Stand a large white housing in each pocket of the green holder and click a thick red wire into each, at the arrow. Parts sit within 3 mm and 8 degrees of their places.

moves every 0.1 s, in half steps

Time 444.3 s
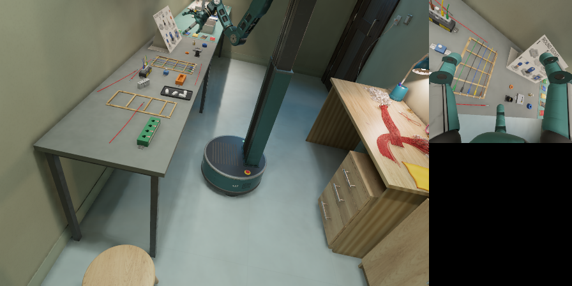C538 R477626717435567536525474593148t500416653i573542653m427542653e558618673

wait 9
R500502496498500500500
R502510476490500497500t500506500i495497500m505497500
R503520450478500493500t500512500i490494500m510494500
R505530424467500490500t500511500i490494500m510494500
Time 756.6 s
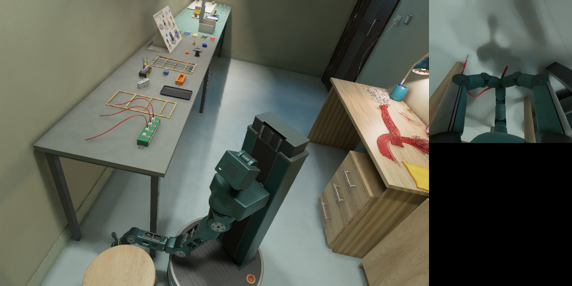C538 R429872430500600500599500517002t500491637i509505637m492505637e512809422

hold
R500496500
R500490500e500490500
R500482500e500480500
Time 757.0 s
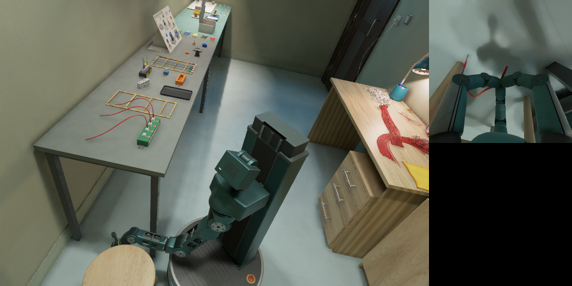C538 R430871430500600500599500517002t500491637i509505637m492505637e512809422

R500474500e498472500
R500468500e500466500
R500462500e500460500
R500456500e500458500
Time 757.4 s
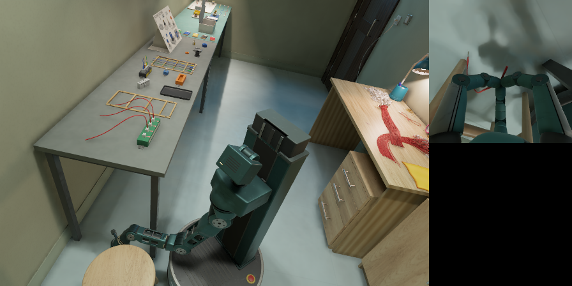C538 R429865430500600500599500517002t500491637i509505637m492505637e512802422

R500450500e500458500
R500448500e500458500
R500452500e500458500
R500458500e500458500
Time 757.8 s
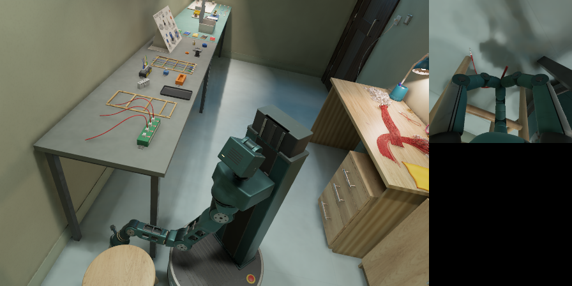C538 R429853430500600501599500517002t500491637i509505637m492505637e512792422

R500460500e500458500
R500458500e500458500
R500458500e500458500
R500460500e500458500
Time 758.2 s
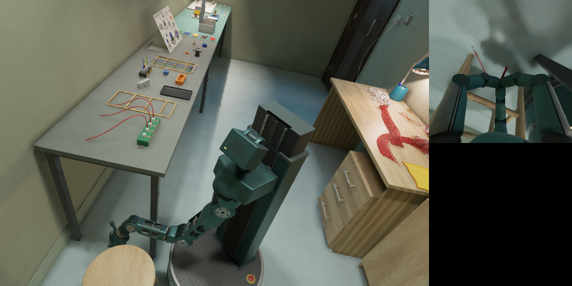C538 R429844430500600501599500517002t500491637i509505637m492505637e512783422

R500458500e500458500
R500458500e500458500
R500458500e500458500
R500460500e500458500
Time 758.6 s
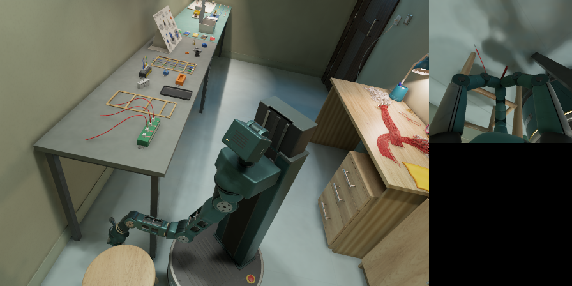C538 R429835430500600500599500517002t500491637i509505637m492505637e512774422

R500456500e500458500
R500458500e500458500
R500460500e500458500
R500460498e500458500
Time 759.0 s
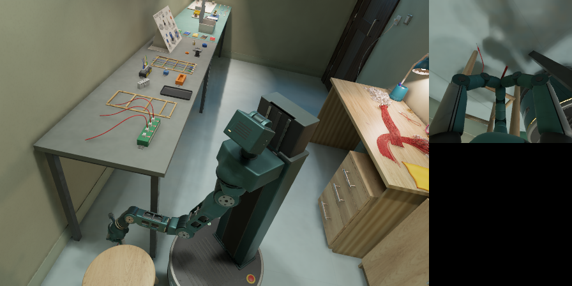C538 R429826430500600501599500517002t500491637i509505637m492505637e512765422

R500458498e500458500
R500458500e500458500
R500460500e500458500
R500460500e500458500
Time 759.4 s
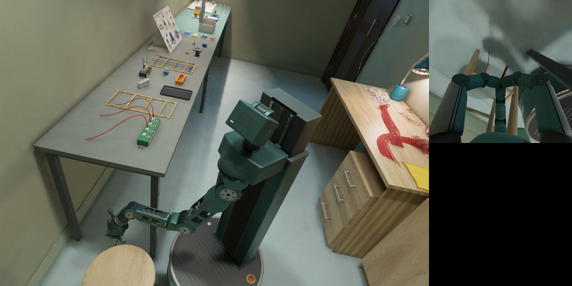C538 R429817430500600501599500517002t500491637i509505637m492505637e512756422

R500458500e500458500
R500458500e500458500
R500456500e500458500
R500458500e500458500
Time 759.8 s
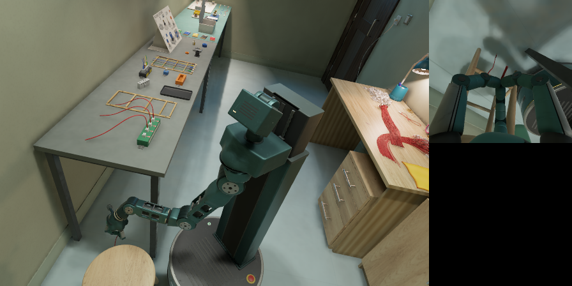C538 R429808430500600500599500517002t500491637i509505637m492505637e512746422

R500458500e500458500
R500458500e500458500
R500458500e500458500
R500458500e500458500
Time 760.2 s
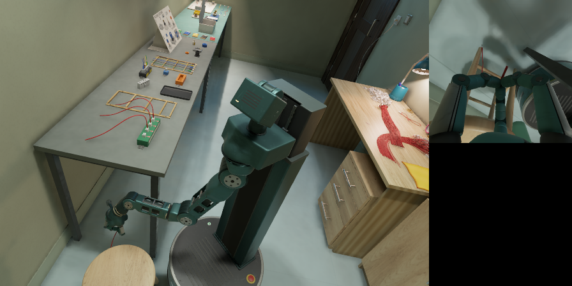C538 R429799430500600500599500517002t500491637i509505637m492505637e512737422

R500458500e500458500
R500462500e500458500
R500470500e500458500
R500478500e500466500
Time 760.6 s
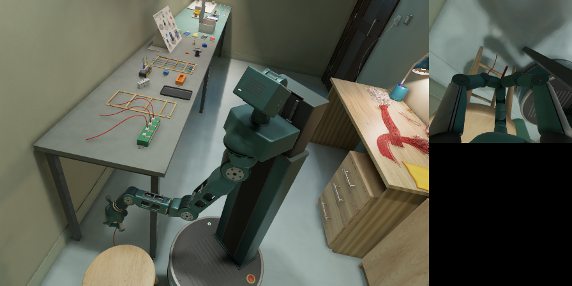C538 R429791430500600500599500517002t500491637i509505637m492505637e512728422

R500484500e500480500
hold
R500496500
hold
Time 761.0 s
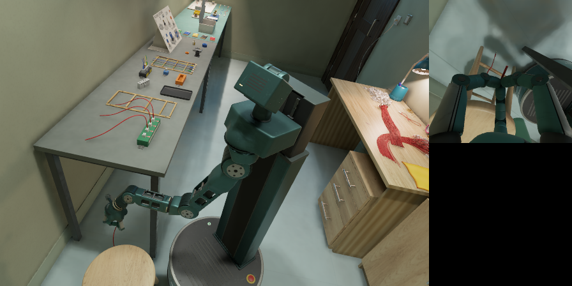C538 R429789430500600500599500517002t500491637i509505637m492505637e512726422

hold
hold
hold
hold
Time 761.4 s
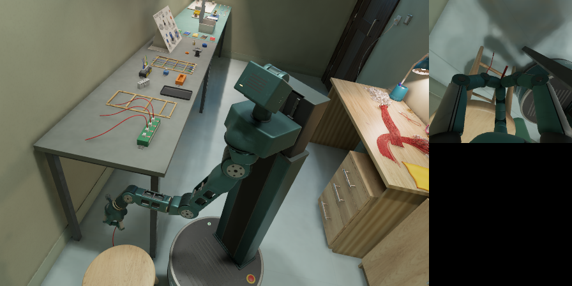C538 R429789430500600500599500517002t500491637i509505637m492505637e512726422

hold
hold
hold
hold
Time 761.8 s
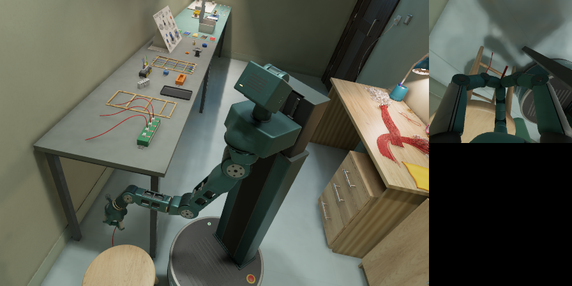C538 R429789430500600500599500517002t500491637i509505637m492505637e512726422

hold
hold
hold
hold
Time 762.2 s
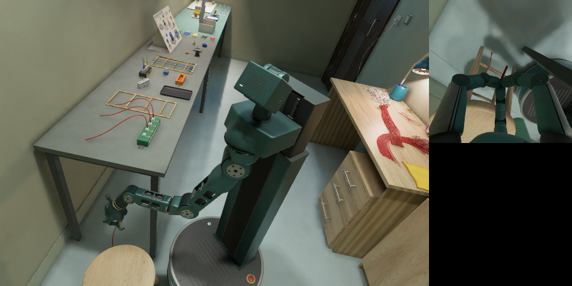C538 R429789430500600500599500517002t500491637i509505637m492505637e512726422

hold
hold
hold
hold
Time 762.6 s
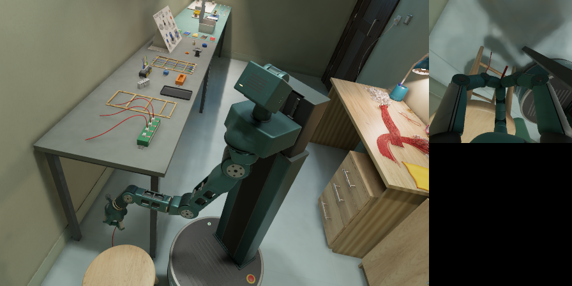C538 R429789430500600500599500517002t500491637i509505637m492505637e512726422

hold
hold
R497494484500498500500
R494486468500494500500
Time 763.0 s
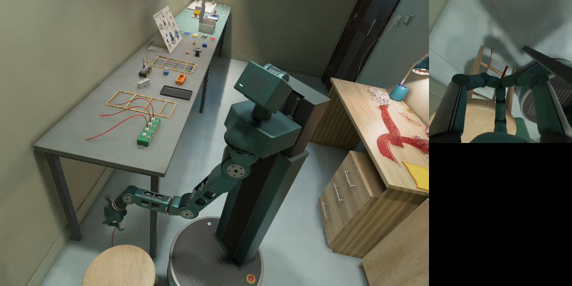C538 R429788428500600500598500518002t500491637i509505637m492505637e512726421

R494476462498492500500
R494468464498492500500
R496458470500492500500
R496448476500492500500
